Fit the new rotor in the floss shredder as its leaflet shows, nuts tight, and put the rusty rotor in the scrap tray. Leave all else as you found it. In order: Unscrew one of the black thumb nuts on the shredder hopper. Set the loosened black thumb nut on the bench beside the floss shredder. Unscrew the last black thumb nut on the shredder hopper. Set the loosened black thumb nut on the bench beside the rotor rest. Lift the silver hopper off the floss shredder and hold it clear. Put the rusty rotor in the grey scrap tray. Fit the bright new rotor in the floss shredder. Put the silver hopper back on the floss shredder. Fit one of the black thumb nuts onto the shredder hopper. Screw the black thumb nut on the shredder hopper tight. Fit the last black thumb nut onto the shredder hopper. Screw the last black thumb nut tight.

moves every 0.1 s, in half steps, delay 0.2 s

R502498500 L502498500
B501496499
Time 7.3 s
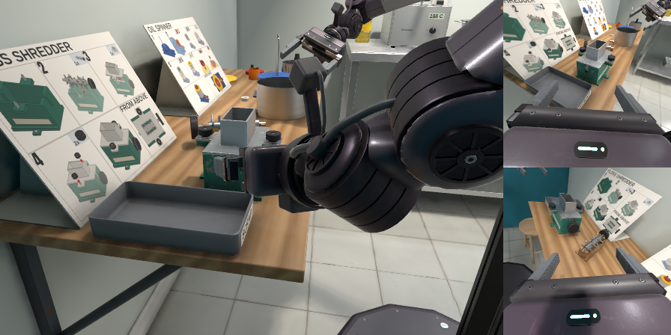C525 R532543496433541438426464557110e634487499 L504550361470535589595505530110e571459286

B502485495
B505471490
B507458487
B508450484
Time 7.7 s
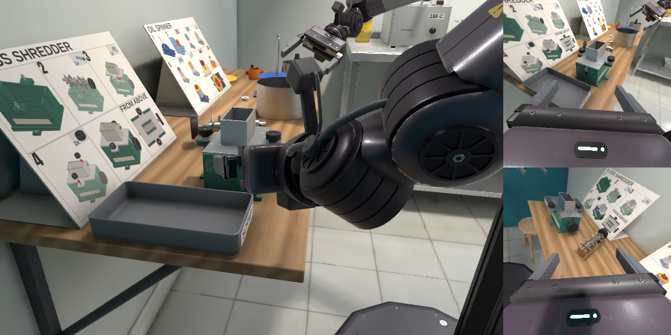C525 R533542501432541439427464558110e636487505 L504550367472535589596505529110e569459293

B508446483
B508448483
B507454485
B505464488
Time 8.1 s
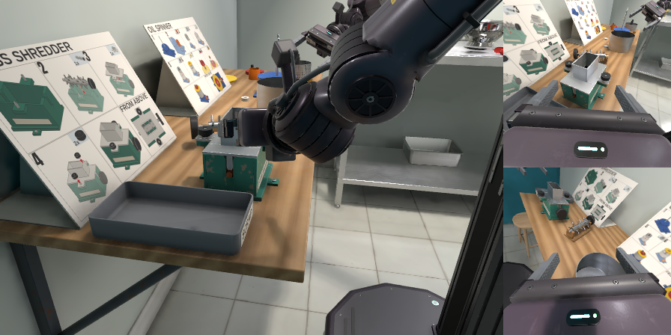C525 R539543532429540442430465562110e642486527 L503549399476536590597505524110e565459319

B503477493
B501491497
hold
hold
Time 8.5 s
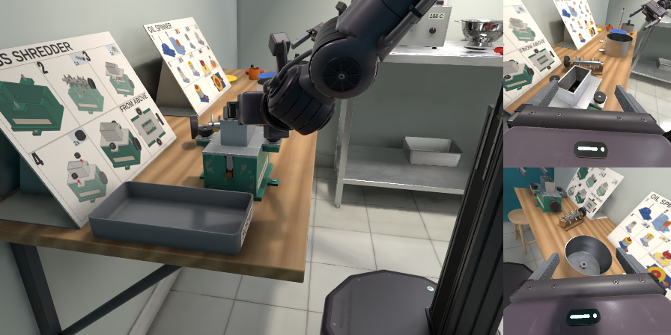C525 R544543544427540444431465564110e646487537 L504549412478536591598505521110e563459332

hold
hold
hold
hold
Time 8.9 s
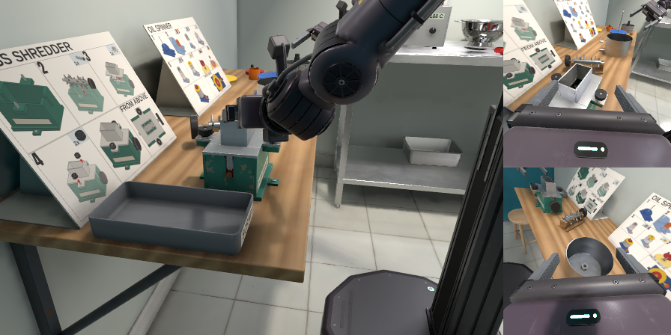C525 R543542542428541444431464563110e646487537 L504550410478535591598505521110e563459331

hold
hold
R502498496
R502498498
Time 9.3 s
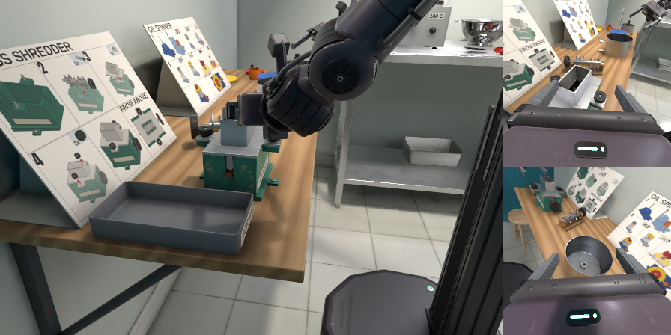C525 R543543543428541444431465564110e646487537 L504549412478535591598505521110e563459331

L498498502500498500500
L492494506498492498500
L484488510494484496500
L472482513492476494500e512492492
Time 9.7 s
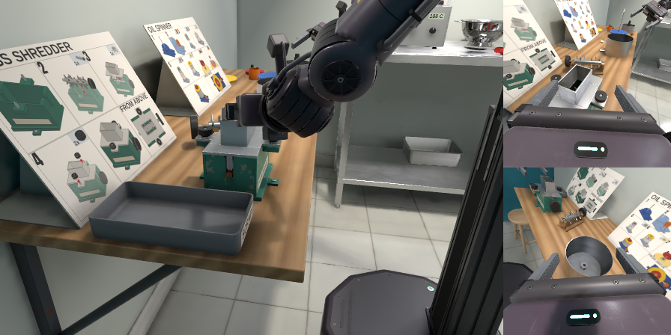C525 R543543543428541444431464563110e646487537 L503549412476536590597504524110e563459331

L464474513490470492500e516490490
L460466511490466490500e516486488
L460456507492462490500e516484488
L462450503494460490500e516482488
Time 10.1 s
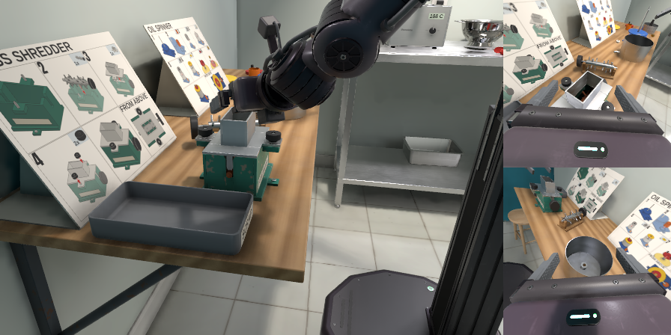C525 R543543543428541444431464563110e646487537 L495544415460544581590501544110e566456329

L466446501494460492500e514484490
L474448499496464494500e512486492
L482454496498470494500e508488494
L488464496498476496500e506490494
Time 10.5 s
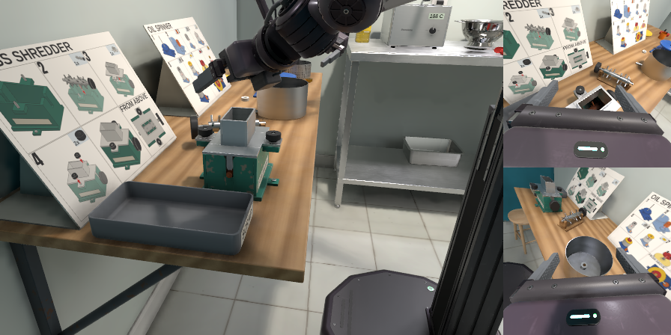C525 R543543543428541444431464563110e646486537 L488533415442550564573498568110e569452326

L494476496500486498500e504496498
L498488498500494500500
hold
hold
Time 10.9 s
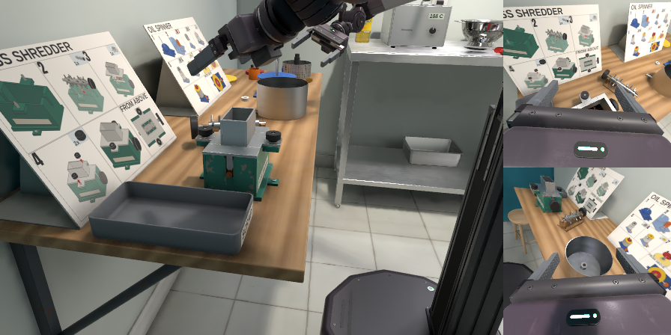C525 R543543543428541444431464563110e646486537 L486528414436552556565497576110e570450325

hold
hold
hold
L504498500
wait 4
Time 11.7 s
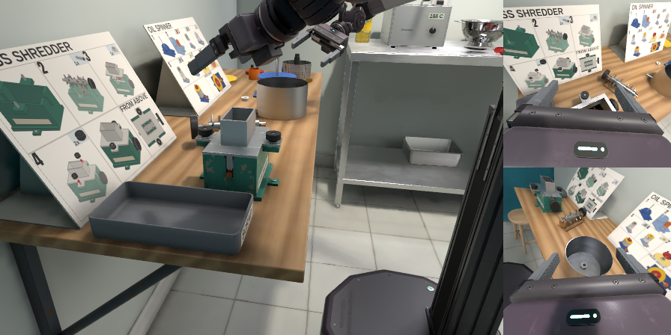C525 R543543543428541444431464563110e646486537 L486528415436552556565497576110e570450325

L500496502502498498500
L494496506504492498500
L490496510504488496500
L486496512504486494500e512538512
L482492516506482492500e516548518
L482492516510478490500e517554524
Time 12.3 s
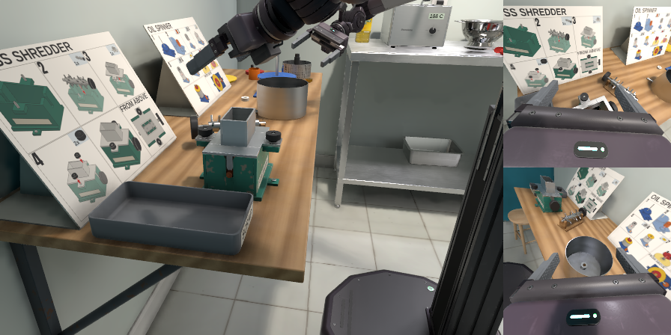C525 R543543543428541444431464563110e646487537 L484527416434553553560494580110e572455327

L478490517510474490500e517558530
L478490517510472488500e519564536
L478486517512470486500e519568544
L480486512514468482500e521570552
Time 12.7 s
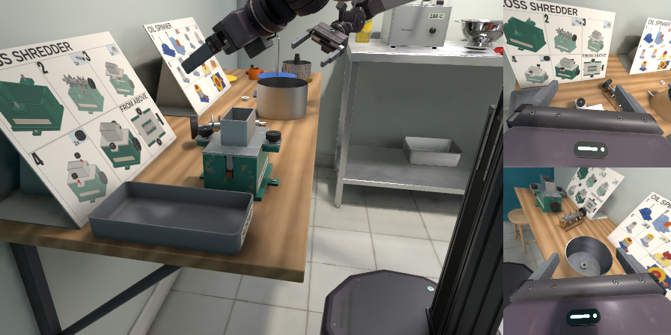C525 R543542543428541444431464563110e646486537 L479526420429555545544484589110e576468333

L484484508514466480500e521568560
L488484504514466480500e520566566
L494486502514466480500e520564574
L500490498513464478500e520560580
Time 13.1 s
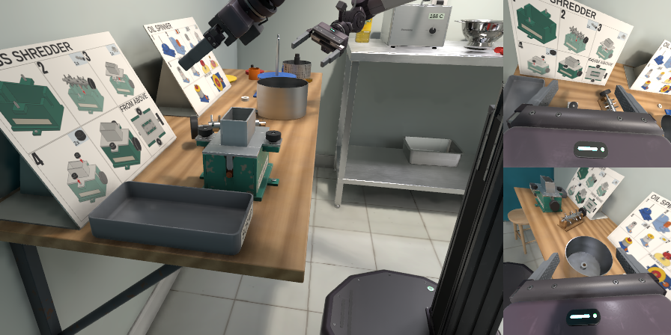C525 R543543543428541444431465563110e646486537 L475523423428561533517471594110e581482345

L504492494513464476500e516554586
L512494494511468474500e514548590
L518496492511470474500e514540590
L524500491511470474500e512532590
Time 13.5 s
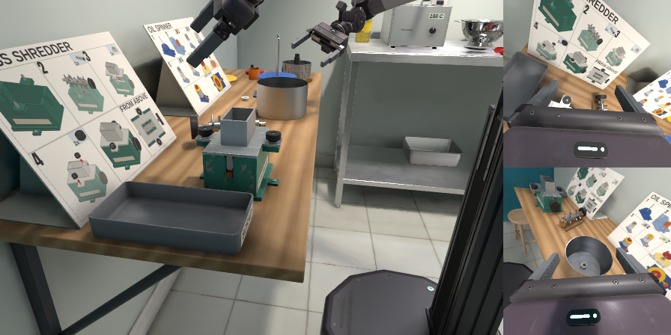C525 R543543543427541444431464563110e646487537 L474521423432570522490461592110e584492358

L528502491509472474500
L532504491507476474500
L534504493507478476500
L534506495507480478500
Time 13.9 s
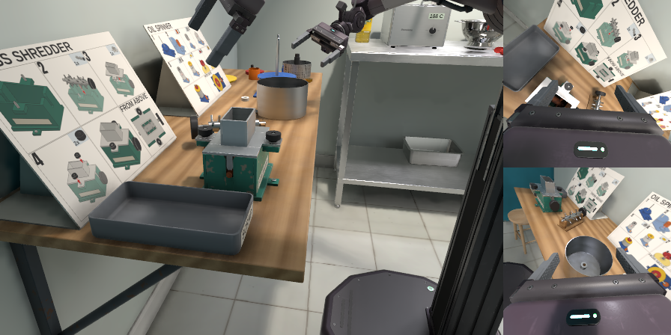C525 R543543543427541444431464563110e646487537 L480521421445582513459460582110e589500383

L532506495506484480500
L530506497504486482500
L526504497504490486500e497498540
L520502496504492490500e495498536
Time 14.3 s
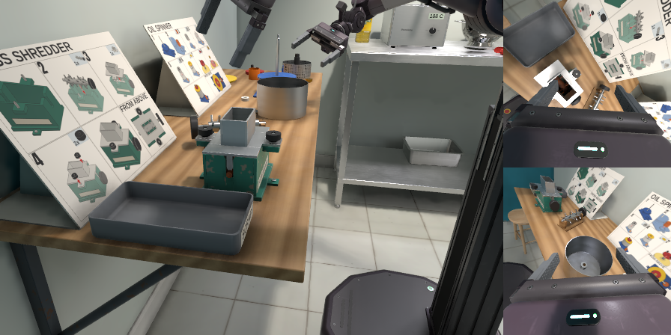C525 R543543543427540444431464563110e646487537 L487522421457590510442464573110e591501395

L514502498502494492500
L508502498
L504500498
hold
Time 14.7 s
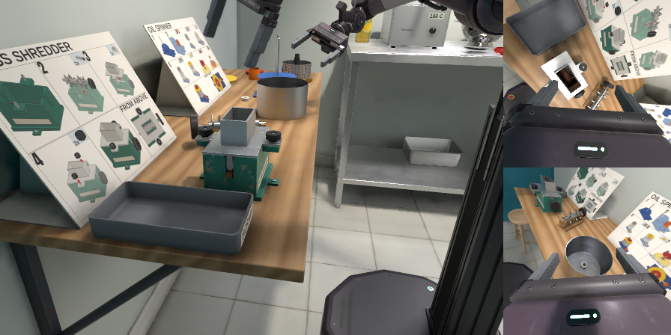C525 R543543543428541444431465563110e646486537 L490523421464593510436467569110e591501401

hold
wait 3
L500500496
hold
hold
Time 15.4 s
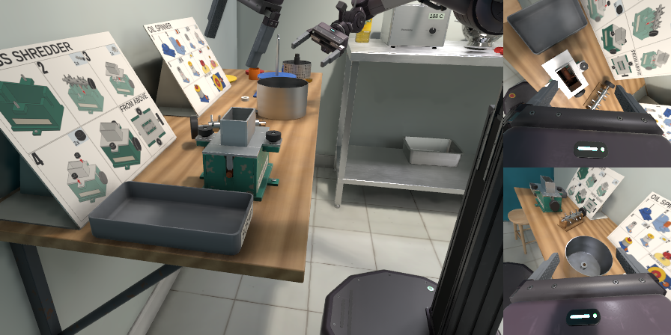C525 R543543543428540444431465563110e646486537 L490523420464593510436468569110e591501401

L516514494498504492460
L532532491494510486460
L548554489491518478460
L562572485487524470460e516498512
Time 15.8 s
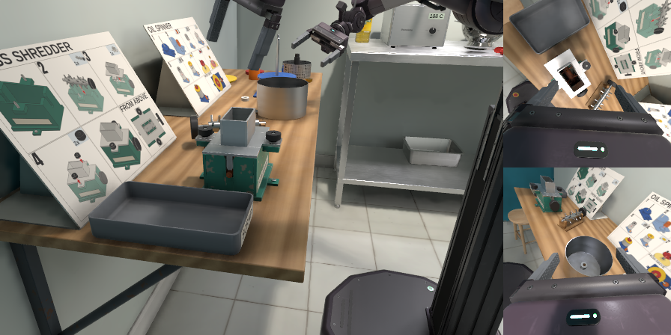C525 R543543543428540444431465563110e646486537 L494527420469595509437473572105e593500403

L572584484485526462460e514500502
L570584482485530462470e506500494
L548568487489544476500e500500492
L526548491494556490500
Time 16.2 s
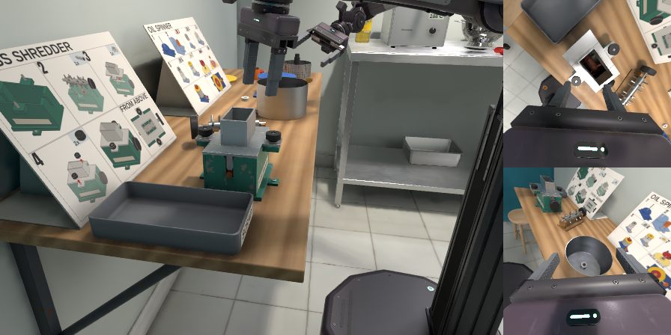C525 R543543543427540444431464563110e646487537 L508544417495600502449496586047e596500404

L512536496498562496500
L506530498500564498500
L502526496500564500500
L502526496500562502500
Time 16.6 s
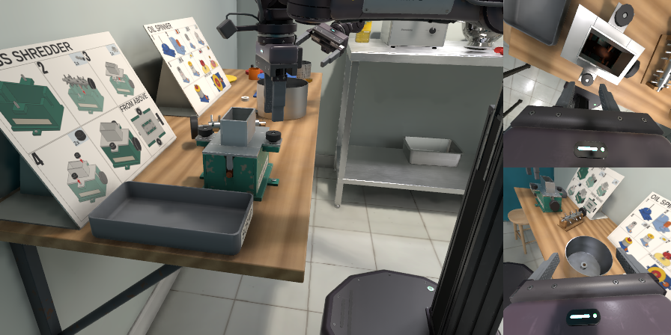C525 R543543543428541444431464563110e646487537 L511553416501600500486500599046e595500402

L502524498502554500500
L502524498502542500500
L500526498500524500500
L502528498
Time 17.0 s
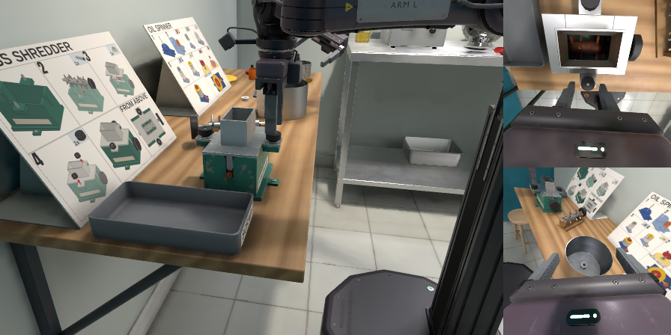C525 R543543543427540444431464563110e646487537 L511559416500600500532500595046e592501397

L502518498
hold
hold
hold
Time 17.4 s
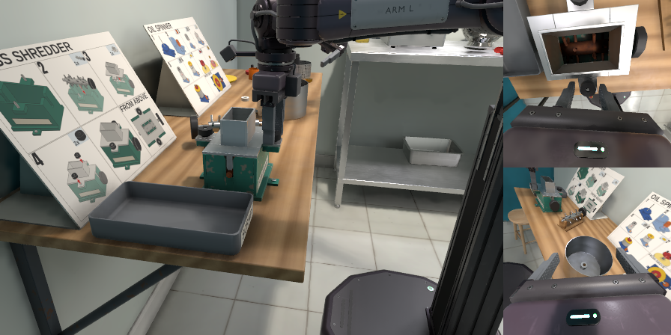C525 R543543543428541444431464563110e646487537 L511563416500600499536500593046e590501392

hold
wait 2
L500500498502500500471
L500500500
hold
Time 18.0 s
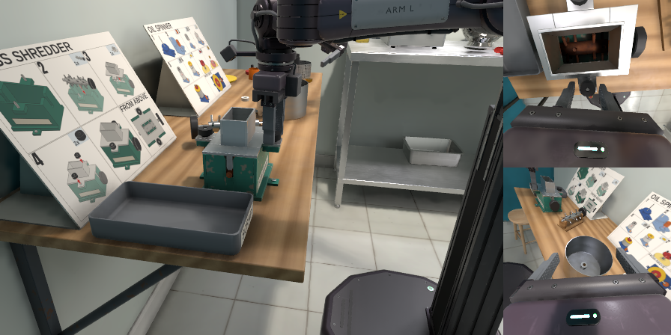C525 R543543543428541444431465563110e646487537 L511563416500600500535500593046e590501392

L502500498500494502500
L502500498500472502500
L502500498500444500500
L502500498500418500500
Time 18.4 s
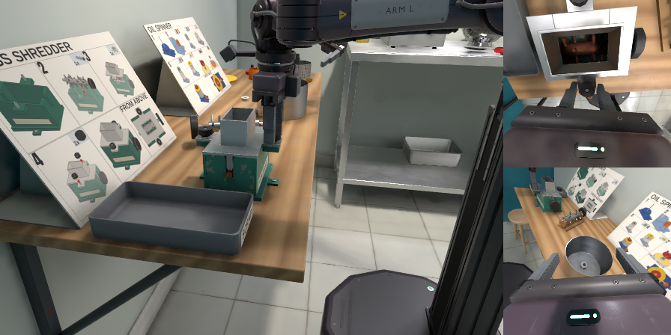C525 R543543543428540444431465563110e646487537 L511563416500600500531500595029e591501391

L502500498500404500500
L502500498502398500500
L502500498502396500500
L502498498502396500500
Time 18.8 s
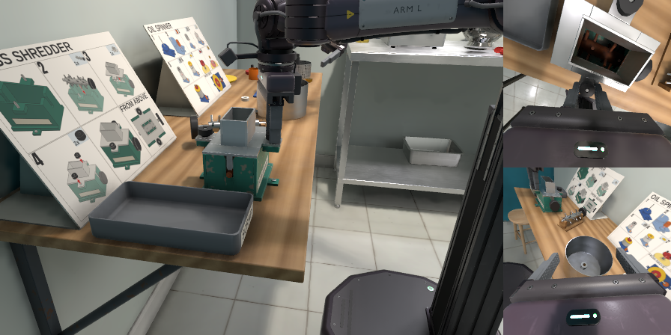C525 R543543543427540444431464563110e646487537 L511563416500600500469500595029e594501391

L502498498500396500500
L502498498500396500500
L502498498500396502500
L502498500500396502500
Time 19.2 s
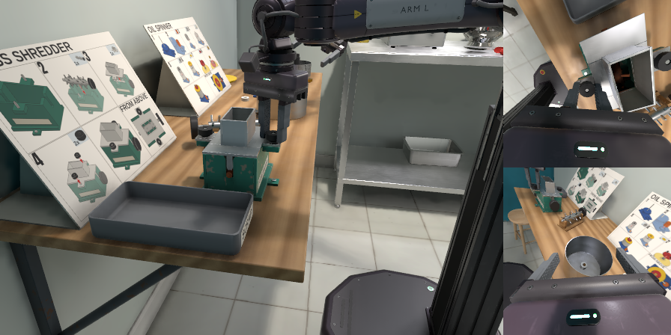C525 R543543543428541444431464563110e646487537 L511563416500600500411500545029e597500391

L500498500500396502500
L500498500500398502500
L500498498500398502500
L500498498500396502500
